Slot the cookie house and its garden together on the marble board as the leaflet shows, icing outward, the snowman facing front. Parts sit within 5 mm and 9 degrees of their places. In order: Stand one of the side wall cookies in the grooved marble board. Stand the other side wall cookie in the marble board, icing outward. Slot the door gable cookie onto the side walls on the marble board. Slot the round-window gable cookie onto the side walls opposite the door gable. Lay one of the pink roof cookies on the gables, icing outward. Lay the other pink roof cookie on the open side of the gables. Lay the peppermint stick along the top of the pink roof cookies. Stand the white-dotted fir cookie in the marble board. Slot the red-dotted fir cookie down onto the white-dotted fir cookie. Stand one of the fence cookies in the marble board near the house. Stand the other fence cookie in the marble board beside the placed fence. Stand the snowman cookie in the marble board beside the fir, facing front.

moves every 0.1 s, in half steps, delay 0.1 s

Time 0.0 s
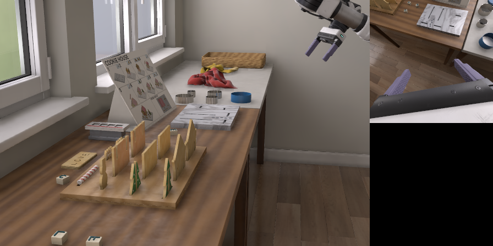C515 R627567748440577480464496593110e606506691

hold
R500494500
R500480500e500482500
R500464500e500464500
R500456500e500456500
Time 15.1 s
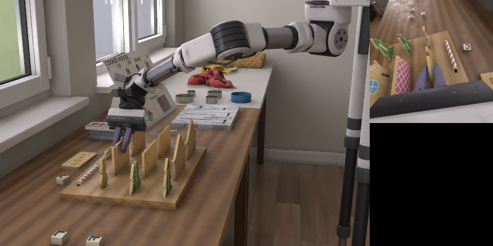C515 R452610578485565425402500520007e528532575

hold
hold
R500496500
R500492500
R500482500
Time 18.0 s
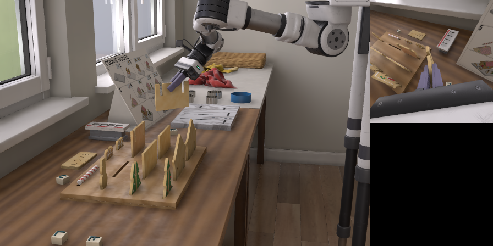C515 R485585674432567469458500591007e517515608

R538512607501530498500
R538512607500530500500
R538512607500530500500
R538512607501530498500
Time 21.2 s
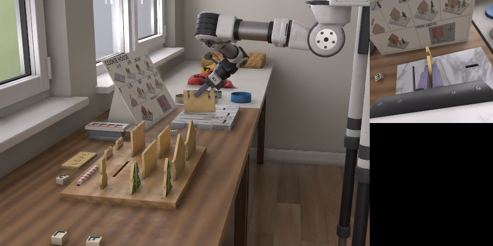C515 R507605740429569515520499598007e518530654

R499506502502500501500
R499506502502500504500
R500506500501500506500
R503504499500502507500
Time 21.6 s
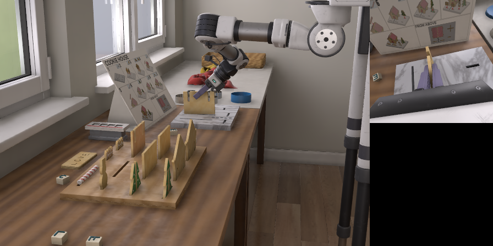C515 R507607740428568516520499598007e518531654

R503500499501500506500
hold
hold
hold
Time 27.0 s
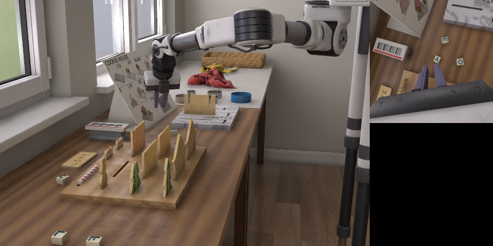C515 R474594648490587548598500521016e543527558

R460496413519534503500
R461496416521534501500
R463496420521532501500
R465498425522530500500
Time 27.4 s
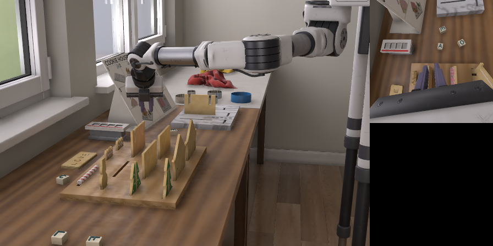C515 R465593630502579562600500497016e546541556

R471508441520526498500
R479518458515520498500
R490526479507514500500
R494526494504508500500
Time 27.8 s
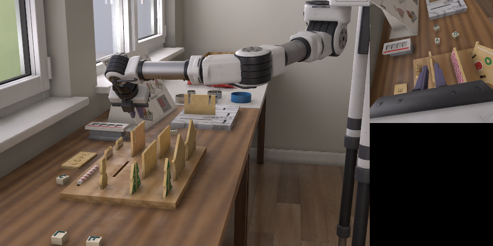C515 R461596620513571569598500482016e541548561

R499520502
R499510502
R501504503
hold
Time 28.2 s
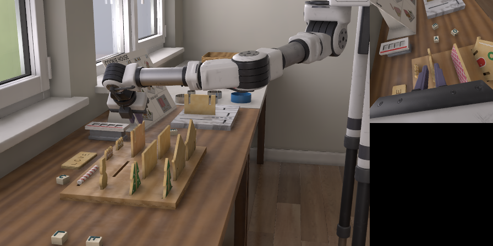C515 R461599620514570570598500480016e541550562

hold
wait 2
R499506502
R501514506500498500500
R502526511
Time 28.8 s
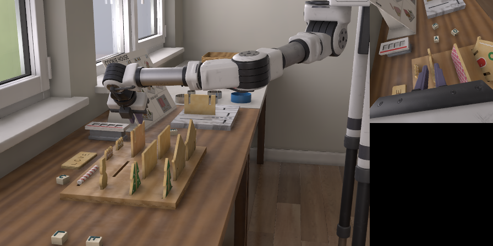C515 R461600621514570570598500480016e541551562

R502534515498498499500
R502538515
R503536514
R502524511
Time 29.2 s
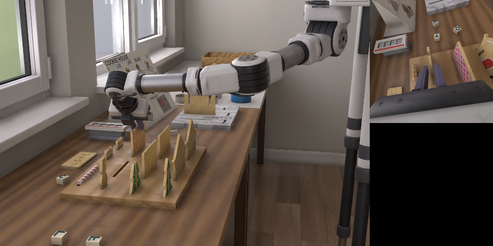C515 R461607624513571569598500482016e541555563

R501512506
hold
R500502500
R500500500500500500492
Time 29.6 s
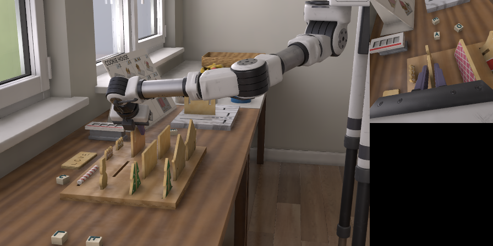C515 R461609625513571569598500482016e540555564

hold
R500500500
hold
hold
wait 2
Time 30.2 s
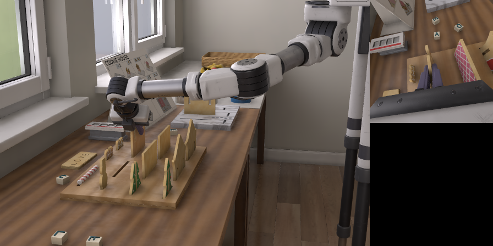C515 R461609625513571569598500482007e540555564

hold
R500498500
R500492500
R500480500
R500470500
R502458504499498502500
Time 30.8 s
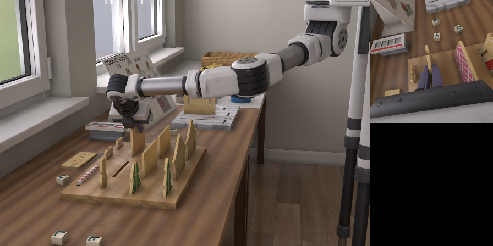C515 R461606625513571569598500482007e541554563

R504450509497496501500
R509452520492490502500
R513460532487484501500
R520470546480478502500
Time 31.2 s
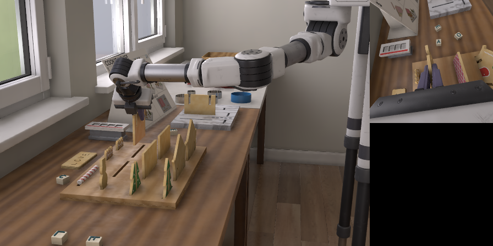C515 R463596629508575566599500489007e543547559

R524478556476472501500
R528484560476470501500
R528486563479470499500e495424504
R530486564479468496500
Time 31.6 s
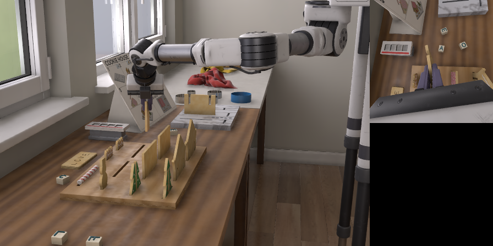C515 R469592642495585552600500510007e543533558

R531486567479468496500
R532488568481466497500
R535494572483464496500
R535500575487464494500
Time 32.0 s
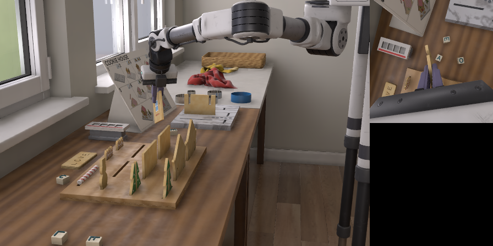C515 R476590657486592537594500534007e538515566

R536504577492464495500
R537504580495462497500e465480558
R540504582497460498500e465496556
R539504584502460501500e463514555
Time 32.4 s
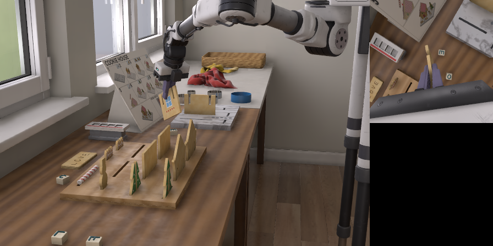C515 R484591674481594528581499558007e531509579

R536504582505462503500e465510558
R534504581507462507500e469502561
R535504579510462511500e471494567
R533504578511464512500e473498573
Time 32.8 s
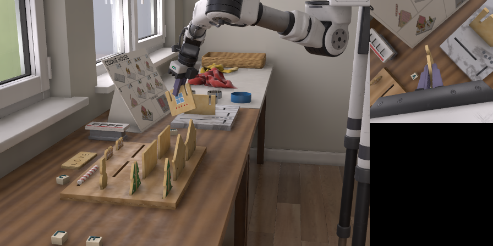C515 R491592691469592525562500578007e524509593

R531504574512464515500
R529504573513466517500
R529504570511468519500
R526506567510468521500
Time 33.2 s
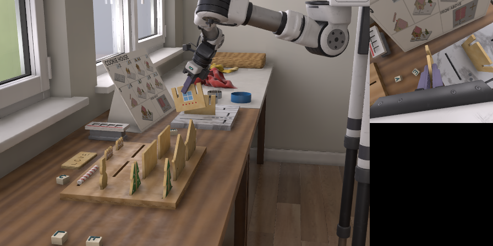C515 R498594707452585522541499591007e518511610

R526510564509468520500
R522520554507474519500
R517528540505480515500
R511532524504488509500e498526556
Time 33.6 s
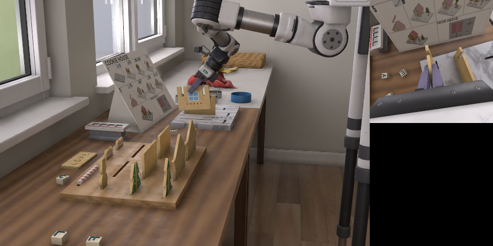C515 R502598718437576516523499597007e515518630

R506530513501494506500e499520535
R502522504e502510520
R501510503e500508507
R500502500e500502500
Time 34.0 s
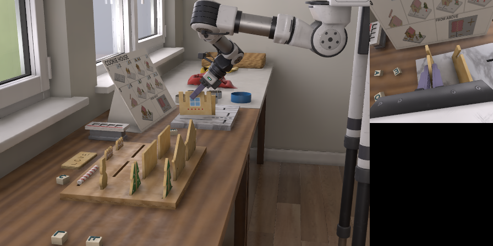C515 R503602720435575514520499598007e515521635

hold
hold
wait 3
R500500500500498500500
hold
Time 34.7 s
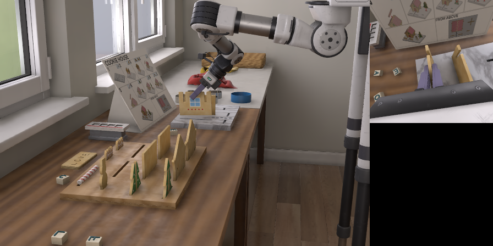C515 R503602720435575514520499598007e515521635

R500500500
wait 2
R500502500
R502506501
R502510501
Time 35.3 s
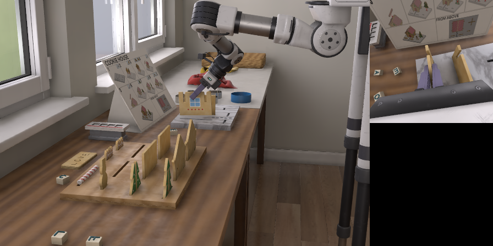C515 R503603720435575514519499598007e515521635

R503512499
R503510499
R500510500
R499508502
